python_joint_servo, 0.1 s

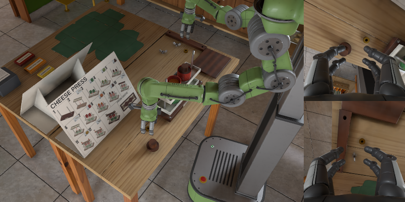R joints 30 -6 53 45 37 -113 -80, 464 -415 110, 0 0 -100, 3 100 0, 49, tips 19 -33 147, 18 32 146, -18 32 146, -18 -33 146. L joints 14 -27 67 52 144 112 -132, 436 283 102, 0 -1 -100, 15 -99 1, 44, tips 18 30 147, 18 -30 147, -18 -31 146, -18 30 146. Torso joints 830. Base. Camera 155 1017 1203, 22 -61 -76, -94 -35 0
right.servo_j([0.516, -0.100, 0.931, 0.792, 0.649, -1.981, -1.402])
right.gripper.move(0.049)
right.move_thumb(0.019, -0.033, 0.147)
right.move_index(0.018, 0.032, 0.146)
right.move_middle(-0.018, 0.032, 0.146)
right.move_ring(-0.018, -0.033, 0.146)
left.servo_j([0.243, -0.477, 1.170, 0.910, 2.513, 1.953, -2.302])
left.gripper.move(0.044)
left.move_thumb(0.018, 0.030, 0.147)
left.move_index(0.018, -0.030, 0.147)
left.move_middle(-0.018, -0.031, 0.146)
left.move_ring(-0.018, 0.030, 0.146)
torso.move(0.830)
base.move(0.000, 0.000, 0.000)

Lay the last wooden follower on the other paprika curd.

right.move_thumb(0.019, -0.033, 0.146)
right.move_ring(-0.018, -0.032, 0.146)
left.servo_j([0.326, -0.553, 1.171, 0.965, 2.527, 1.927, -2.298])
left.move_middle(-0.018, -0.030, 0.147)
